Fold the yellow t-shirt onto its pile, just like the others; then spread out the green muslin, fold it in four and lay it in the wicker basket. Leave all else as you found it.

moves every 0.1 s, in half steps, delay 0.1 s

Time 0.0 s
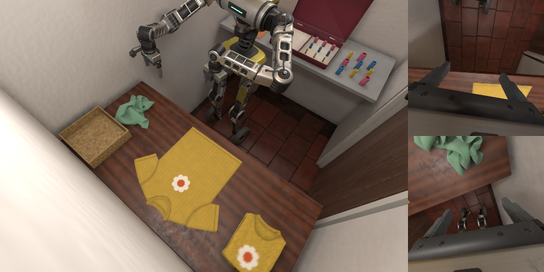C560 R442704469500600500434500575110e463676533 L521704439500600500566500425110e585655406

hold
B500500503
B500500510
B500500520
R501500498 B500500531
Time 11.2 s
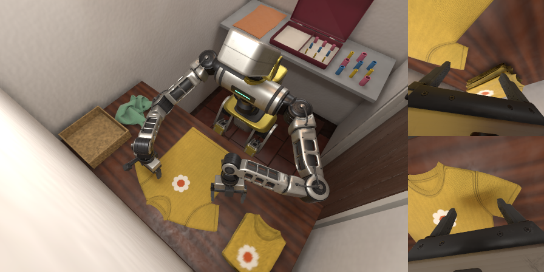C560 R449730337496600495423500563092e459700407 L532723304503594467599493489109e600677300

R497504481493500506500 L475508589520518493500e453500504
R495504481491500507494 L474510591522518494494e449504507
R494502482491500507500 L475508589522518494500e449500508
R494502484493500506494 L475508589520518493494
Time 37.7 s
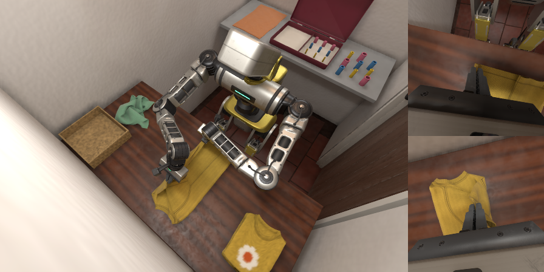C560 R472721321473595481424491565003e464693396 L516738385501592538577524441003e563685312

R541534465498500506500 L510506491504498506500e525500487
R539540469498500506500 L510506491506500507500
R536544472500500504500 L509508493506500507500
R531548474500500504500 L509512493506498507500
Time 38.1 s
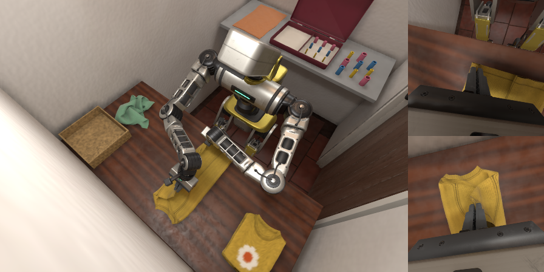C560 R481729314470593481425489565003e471694390 L518740383496591542576530443003e570686309

R527552477498500506500 L509514495507498505500
R523554482498500506500 L507516494507498505500
R519552486498500504500 L504516495504498506500
R510532491 L503510497502500505500
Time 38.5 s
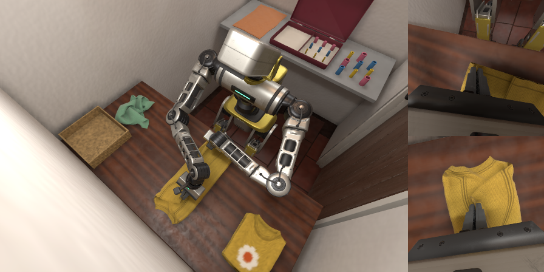C560 R486739309467592480425487565003e479698387 L520742382492589546576535445003e575689307

R503512497499500502500
hold
hold
R501498498500500500510 L500500500500500500510
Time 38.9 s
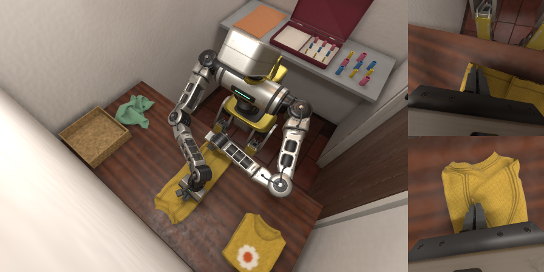C560 R487743308465592480425486565003e481699386 L520743382490588546575537445003e577690307

R501496498500500500517 L500498500500500500517
R503496499 L501496498
R503496497 L503494497
R510496491498500499500 L511496489
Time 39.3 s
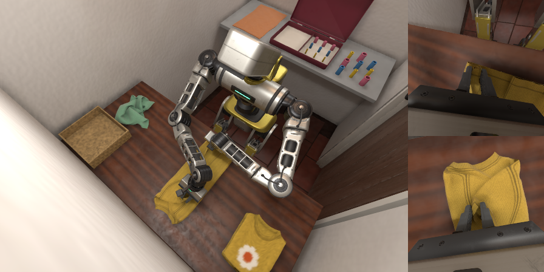C560 R487742308466592480425486565020e481699386 L520743382490588546575537445020e577690307

R517496486496500498503 L520498483499500497500
R520498483496500500500 L524500480
R520498483496500500500 L526500481497500497504
R520500483496498500500 L526500481
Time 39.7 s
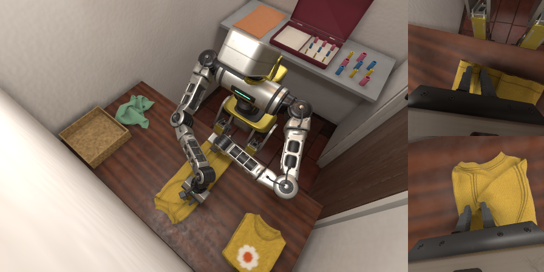C560 R491742305466591478425488566023e483698384 L524742378491589546575536445020e582689305

R520496483496498498507 L525496478497500497510
R513478490496498494500e496486494 L526478470488500497500
R504456495494498489506 L525458461479500498506
R496446498495498487500 L525448456473500497500
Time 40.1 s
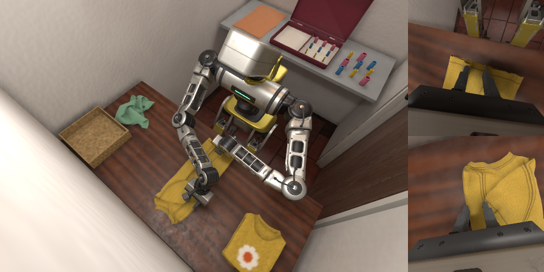C560 R494738302469591474424492565036e485697383 L530739372493592540576531443036e587685303

R493448501497498488500 L524448454473500497500
R474456519500498489500 L513450445479500498500
R451462538506500492500 L500456435483500499500
R438466548508500491500 L492458431485500500500
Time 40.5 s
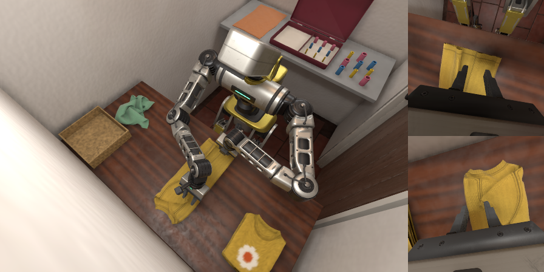C560 R490728305477593473423500564036e480694384 L534728361494597523577519439036e590674300

R440464548510500491503 L495458430486500498503
R440464548509500493500 L495456430486500498500
R440466548509500493500 L493458430485500500500
R438466549509500493500e454476532 L493458430485500500500e521464502
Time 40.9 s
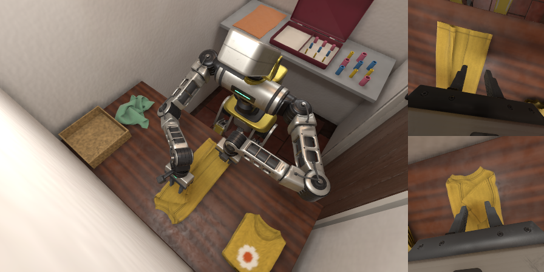C560 R477720315483596479423500564039e469693391 L532719346494599512576512437039e595667299

R444466546509500493500e452464532 L495460435485500500500
R466478529e470474520 L498474460
R490494509e491490507
hold
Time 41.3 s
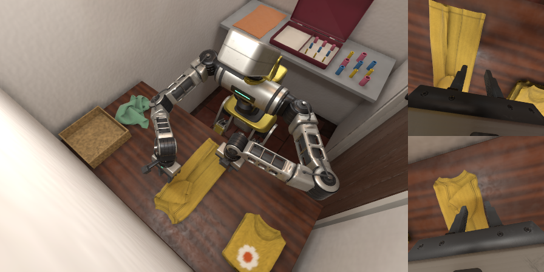C560 R468714323487598484423500564039e460688397 L531712335494600504577507436039e599661299

L500502500
R498500499 L498502499500496500500
R496504498500496500500 L489504489502484501500
R493506495498490499500 L481506479504472502500
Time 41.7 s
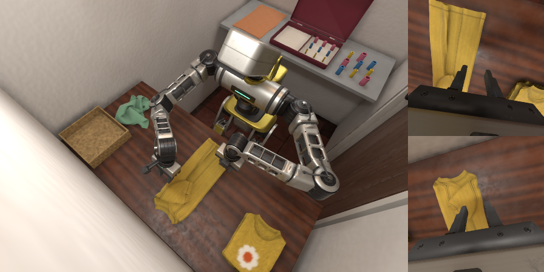C560 R468715323487598484423500564039e460687397 L531712335494600504578508438039e599661299

R492508494498488499500 L476508475506464501500
R493506495498488499503 L474506474506464501500
R493508495498488499500 L475506472506464502500
R493508495498488499500 L475508472506464502500
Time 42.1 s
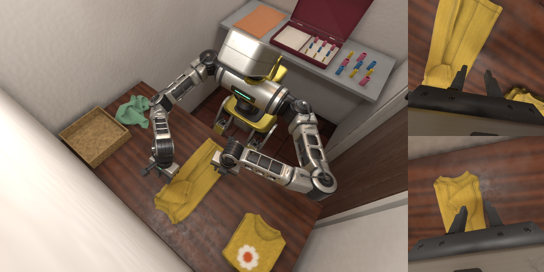C560 R466716322489598482418501557040e460688398 L527713330492599507590510457039e598662299

R494508493497488501500 L477508473506462502500
R494506493497488501500 L476506475506462502503
R493506495498490499500 L474506474507464503500
R493506495498490499500 L474506474508464501500
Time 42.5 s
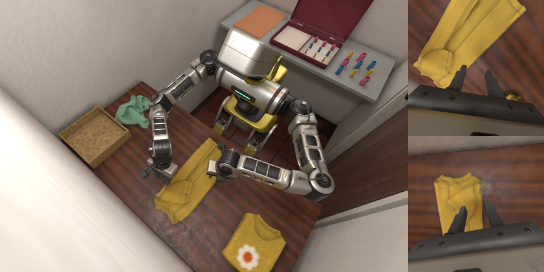C560 R465718320490597479413502549042e459688399 L521715323488599509598513488042e597664299

R493508495498488499500 L475506472506464501500
R493508495498488499500 L475506472506464502500
R492508494496488498500 L477508473506464502500
R492506494496488498500 L477508473506464502500
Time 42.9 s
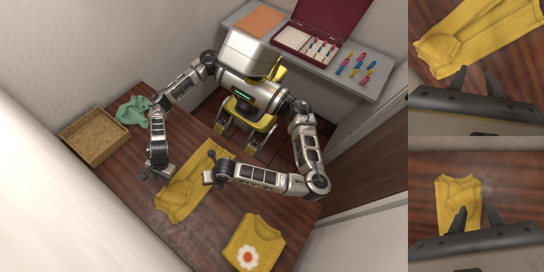C560 R463719319493597477409503541042e459689400 L515717317485598510598514516042e595665299

R493506495497488501500 L474506474506464502500
R493506495497488501500 L474506474506464502500
R494508493498488499500 L477508473506464501500e487498501
R494508493498490499500 L475508472506464501500
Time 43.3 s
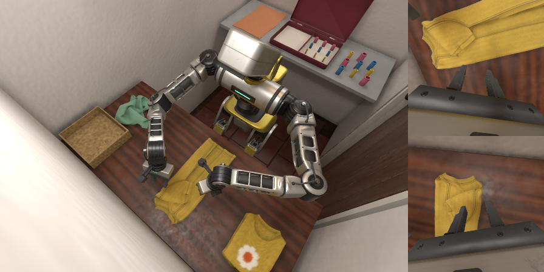C560 R462721318495596474406504533042e458689401 L510718311481598510590513542042e593666300

R496506494498488499500 L475506472506464502500
R493506495498488499500 L477506473506464502500
R492506494498488499500 L475506472506464502500
R493506495497488501500 L475506472506464502500
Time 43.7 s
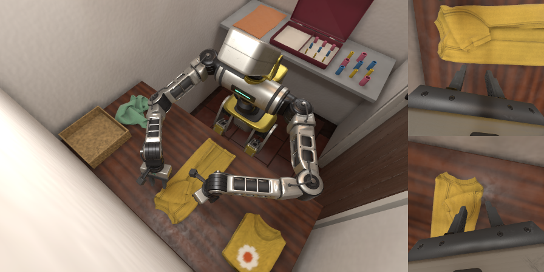C560 R461722317498596473403505524042e458689401 L505720305477597509575511566042e590667300

R493508495497488501500 L475506472506464502500
R493508495498490499500 L477506473506464502500
R493506495498490499500 L477508473506464501500
R496506494496488498503 L475508472506464501500
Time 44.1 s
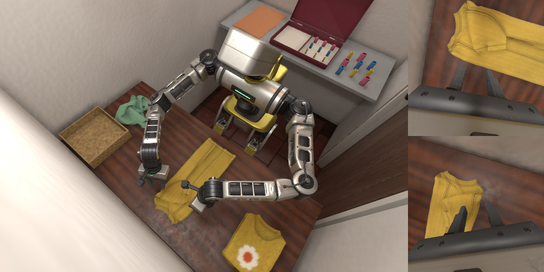C560 R459724316501596471401505516042e458689401 L499721299474596507554509584042e586668301

R493508495498488499500 L475506472506464502500
R493508495498488499500 L475506472506464502500
R494506493497488501500 L478506471506464502500
R494510493497488501500 L475512472506464502500
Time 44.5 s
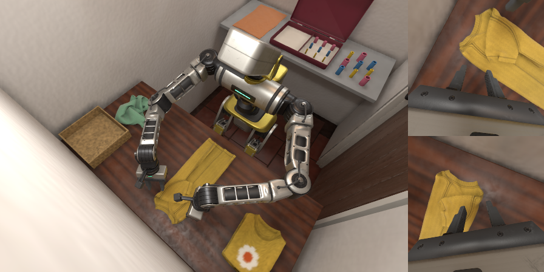C560 R458725314504595469400506506045e458689401 L494723293472596504529505596042e581669302

R495530487497486501500 L465536476507464503500
R496552479496486500500 L456562481509466504500
R496564474496484500500 L451574481509468504500
R497560477495486502500 L455570483508470506500
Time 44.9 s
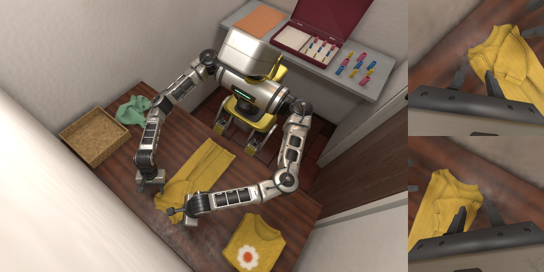C560 R457733311507594468400506496045e460691400 L486732288469595502503499600042e574673304

R499536487497492501500 L472544490505480504500
R500512496
L498500499499500502500
hold
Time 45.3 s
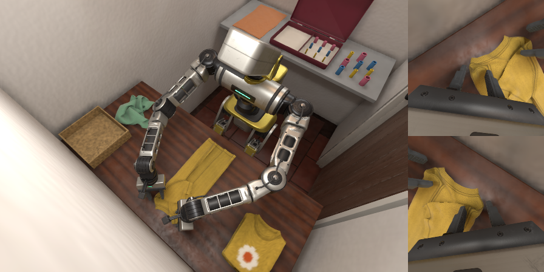C560 R456740308508594467401505490045e463693398 L481740286467594502491495600042e567678308

L500500500
L500500500
R501508503 L502506501
R500516504 L502516501
R499520506 L501520503
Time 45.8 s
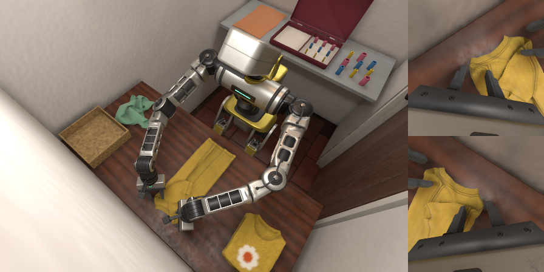C560 R456740308508594467401505490045e463694398 L481740286466594502492495600042e567679308

R499520506 L501520503
R500516504 L502516501
R500512500 L500512500
R500510500 L500510500
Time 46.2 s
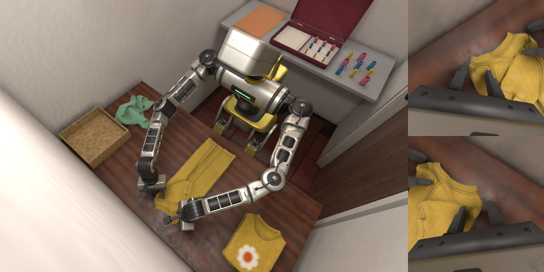C560 R456744310508594467401505490045e463696399 L481744287466594502492495600042e567681309

R500510500 L500508500
L500506500
hold
hold
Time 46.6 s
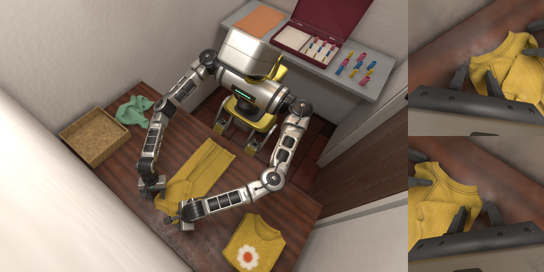C560 R456745309508594466401505490045e464696399 L481745287466594502492495600042e567681309

hold
R502506501502500501494 L499504502500500500496
R502506501502500501488 L499504502500500500490
R502506501 L498504504
R502506501499500502493 L500504504500500500485
